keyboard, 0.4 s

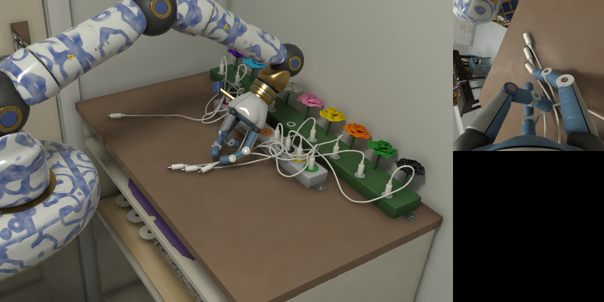R 6 694 1047, -58 69 -43, 55 72 42, 26, tips 0 29 103, 15 9 146, -15 9 147. Base. Camera 1585, 2 55 83, 100 -4 0

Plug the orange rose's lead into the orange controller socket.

> a12 s8 e2 x1
